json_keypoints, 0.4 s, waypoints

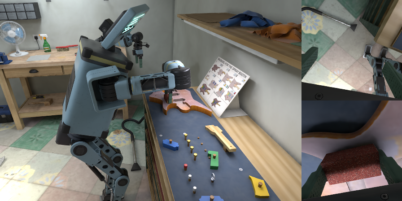R 449 -9 73, 1 0 -100, 12 99 0, 79. L 373 414 191, 1 0 -100, -2 -100 0, 110. Base. Camera -54 -1164 711, 28 84 -46, 95 -32 -2
{"right": {"points": [448.0, -8.8, 192.8, 443.1, -58.1, 72.8, 454.5, 40.2, 72.8]}, "left": {"points": [372.0, 413.9, 311.3, 372.3, 349.0, 191.2, 374.5, 478.9, 191.3]}, "base": [0.0, 0.0, 0.000]}

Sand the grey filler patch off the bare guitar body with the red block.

{"right": {"points": [453.9, 58.2, 183.7, 449.6, 14.0, 63.7, 459.4, 102.3, 63.8]}, "left": {"points": [373.0, 414.9, 310.8, 373.3, 349.9, 190.7, 375.4, 479.9, 190.8]}, "base": [0.0, -0.2, 0.000]}
